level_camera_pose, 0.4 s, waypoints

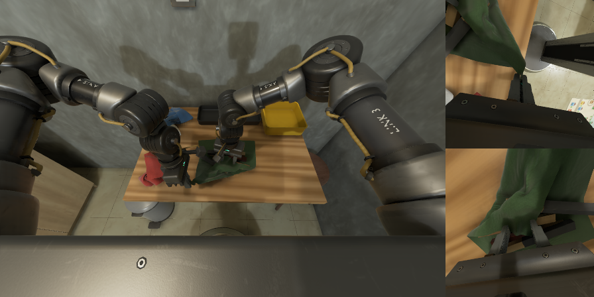R 25 573 341, 0 100 0, -96 0 29, 44. L -121 502 202, 17 97 -18, -2 -18 -98, 3. Base. Head 0 55. Camera 602, 0 82 57, 100 0 0
R506643335500600500404500529044 L470625300517597482498482402003 B500500500 E500500

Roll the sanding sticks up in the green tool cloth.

R506644335500600500404500529036 L470625301517597482498482402006
